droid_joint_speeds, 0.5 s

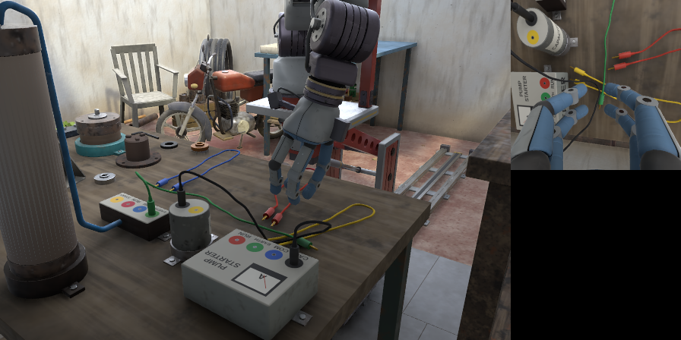R joints -37 49 76 -19 57 -134, 857 356 101, 16 -22 -96, -99 -4 -15, 24, tips 18 -20 147, 18 20 147, -18 20 147, -18 -20 147. Torso joints 421. Camera 1405 702 395, -73 -57 -38, -61 80 -1

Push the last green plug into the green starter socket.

[0.13, 0.14, -0.05, 0.47, -0.09, -0.10, 0.81, 0.000, 0.000, 0.000, 0.000, 0.000, 0.000, 0.000, 0.000, 0.000, 0.000, 0.000, 0.000, 0.000]
